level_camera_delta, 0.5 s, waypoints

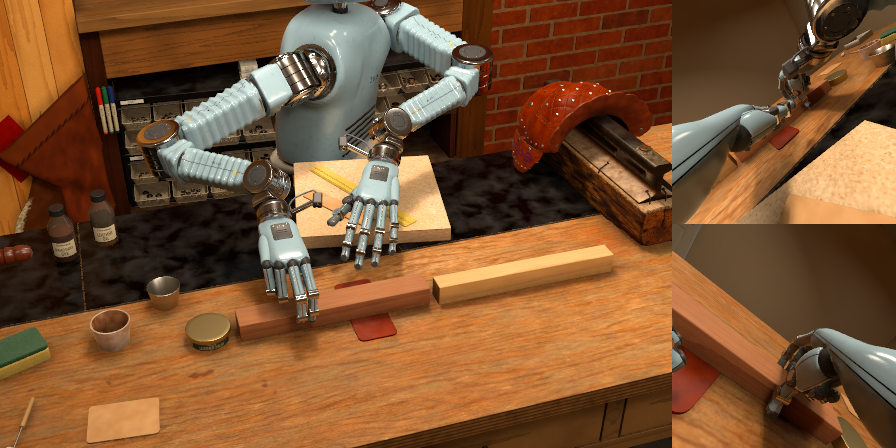R -89 974 1260, 5 98 -21, 23 -21 -95, 59, tips 16 51 128, 26 126 128, 7 126 128, -10 63 72, -20 61 63. L 17 972 1459, -16 98 -14, 14 16 98, 40, tips 70 -127 75, 34 -178 117, 6 -190 124, -22 -179 119, -50 -152 102. Camera 1927, -2 54 84, 100 3 0

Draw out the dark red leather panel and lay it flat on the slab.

R500500500500500500479t500509500i499494500m500493500r500499496l501500496 Lt500500500i500500500r500500500l501501501
